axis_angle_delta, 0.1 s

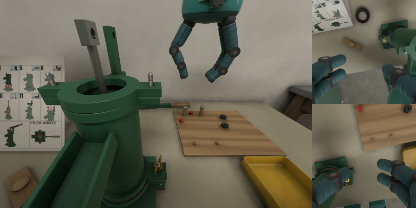R 439 -90 248, 2 -1 -100, -16 -99 1, 38, tips 0 -28 145, 12 27 146, -12 27 146. L 369 239 383, 0 0 -100, -24 -97 0, 52, tips 0 35 145, 12 -33 146, -12 -35 146. Base. Head 0 30. Camera 199 0 310, 87 0 -50, 0 -100 0

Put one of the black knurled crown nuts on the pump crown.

right position: 2.1 -3.9 -3.5; rotation: 0.00 0.00 1.00 5.3; gripper: 3.8; thumb: 0.0 0.0 0.0; index: 0.0 0.0 0.0; middle: 0.0 0.0 0.0
left position: 0.0 0.0 0.0; gripper: 5.2; thumb: 0.0 0.0 0.0; index: 0.0 -0.1 0.0; middle: 0.0 0.0 0.0
base: 0.0 0.0 0.0
